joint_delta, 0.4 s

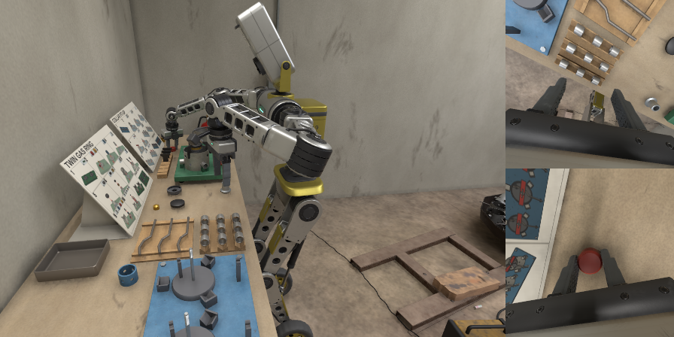R joints 85 54 -108 54 -90 65 -118, 531 -518 17, 10 -18 -98, -86 -50 0, 35. L joints 92 84 -72 134 -76 104 -112, 290 310 205, 0 0 -100, 28 -96 0, 71. Torso joints 429. Base. Camera 321 1098 571, -14 -91 -40, -99 15 1

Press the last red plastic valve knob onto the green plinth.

R572530502572480567532490 L497502498501497497499500 T502 B500500500
